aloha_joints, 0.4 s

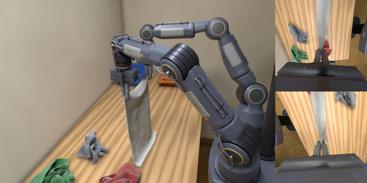R joints -23 36 -5 62 -16 89 -70, 539 -117 357, 0 0 -100, 100 0 0, 4. L joints -13 36 13 62 -26 91 -64, 538 120 357, 0 0 -100, -100 0 0, 5. Torso joints 531. Base. Camera 29 935 809, 44 -80 -41, -89 -46 -5
[-0.228, 0.628, 0.225, 1.081, -0.453, 1.595, -1.125, 0.04, -0.396, 0.624, -0.079, 1.080, -0.285, 1.554, -1.222, 0.04, 0.531, 0.000, 0.000, 0.000]

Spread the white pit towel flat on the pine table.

[-0.228, 0.627, 0.225, 1.087, -0.454, 1.590, -1.123, 0.04, -0.417, 0.625, -0.120, 1.084, -0.263, 1.546, -1.236, 0.06, 0.542, 0.000, 0.000, 0.000]
